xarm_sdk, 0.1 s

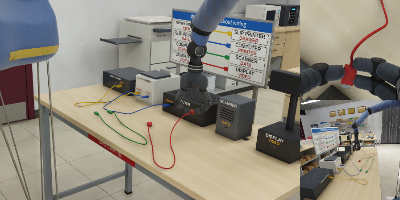R 658 -364 900, 1 1 -100, -54 84 0, 12, tips 0 -20 158, 15 13 160, -15 16 160. Base. Camera -563 -1204 1426, 72 63 -31, 67 -74 4
arm.set_servo_cartesian([657.7, -363.5, 900.1, 179.7, 0.6, -147.2])
arm.set_gripper_position(67)
arm.move_thumb(0.0, -19.6, 158.4)
arm.move_index(15.2, 13.3, 159.6)
arm.move_middle(-15.2, 16.4, 160.3)
base.move(0.0, 0.0, 0.0)

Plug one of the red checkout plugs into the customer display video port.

arm.set_servo_cartesian([650.4, -416.9, 899.4, 179.7, 0.6, -152.2])
arm.set_gripper_position(0)
arm.move_thumb(0.0, -10.7, 154.4)
arm.move_index(15.2, 7.3, 156.6)
arm.move_middle(-15.2, 7.4, 156.2)
